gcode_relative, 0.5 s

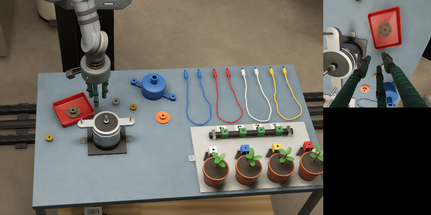R 513 57 107, 0 0 -100, -58 -82 0, 39. Camera 1650 99 1634, -58 10 -81, 7 99 7

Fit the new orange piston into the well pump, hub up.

G91 G1 X12.0 Y117.9 Z-4.5
